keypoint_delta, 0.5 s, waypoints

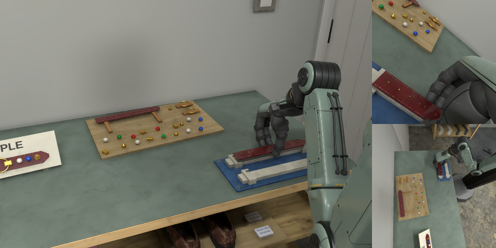R 225 506 809, 2 100 -2, -34 2 94, 30, tips 19 31 149, 31 79 150, 8 80 150, -13 50 74. Base. Camera 1393, 0 48 88, 100 1 0

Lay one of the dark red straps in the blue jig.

R500507500495500515505499486t500505499i499498499m500497499r500500500 B500500500
